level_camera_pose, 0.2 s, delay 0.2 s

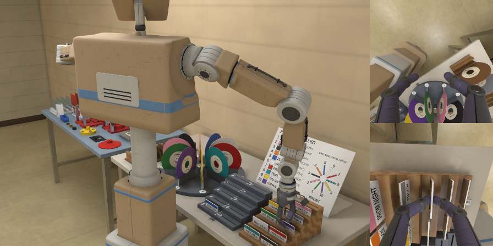R 372 796 1218, 4 100 3, -80 5 -59, 0, tips 0 -7 146, 0 7 146. L -362 569 1787, 0 100 -6, -3 6 100, 52, tips 0 34 146, 0 -34 146. Base. Camera 880, 0 31 95, 100 1 0
R593699554504600503420505441000t500500500i500500500 L409642697500600494497506600052t500500500i500500500 B500500500

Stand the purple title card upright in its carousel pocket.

R588687556503600502420504441000t500507497i500488495 Li500501500
